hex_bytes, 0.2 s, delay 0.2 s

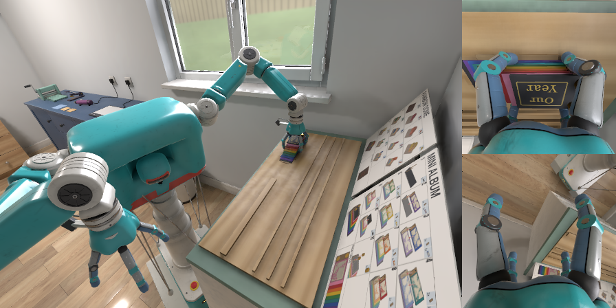R -258 403 253, -1 100 0, 80 1 60, 126, tips 0 -73 123, 72 0 123, 0 72 123, -72 0 123. L 235 584 889, 0 100 1, -21 -1 98, 87, tips 0 52 123, 50 0 123, 0 -48 123, -46 0 123. Base. Camera 611, -7 56 83, 99 13 0

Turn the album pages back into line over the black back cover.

80080080080080080000080080080080080080080080080080080080080080080080080080035A8007EE8008188008008007D48007C8800800800800800
